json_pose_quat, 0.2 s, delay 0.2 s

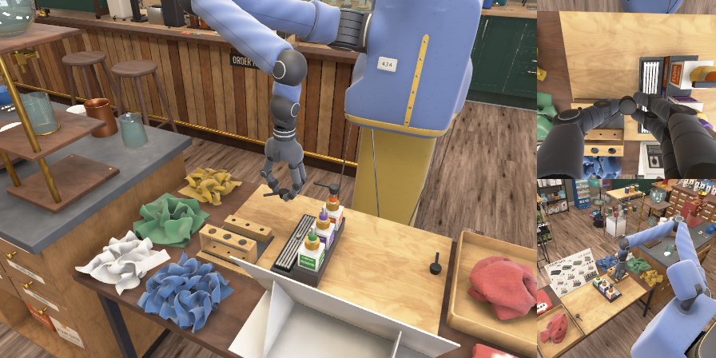R 677 -205 162, 1 0 -100, 5 100 0, 18, tips 0 -22 176, 15 20 177, -15 18 178. Base. Camera 1486 166 803, -74 -38 -56, -45 89 -1
{"arm": {"position": [0.677, -0.205, 0.162], "rotation": [0.006, 0.025, 1.000, 0.000], "gripper": 0.018, "thumb": [0.000, -0.022, 0.176], "index": [0.015, 0.020, 0.177], "middle": [-0.015, 0.018, 0.178]}, "base": [0.000, 0.000, 0.000]}

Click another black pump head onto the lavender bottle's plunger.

{"arm": {"position": [0.712, -0.118, 0.215], "rotation": [0.005, 0.262, 0.965, 0.006], "gripper": 0.003, "thumb": [0.000, -0.010, 0.172], "index": [0.015, 0.011, 0.174], "middle": [-0.015, 0.008, 0.174]}}
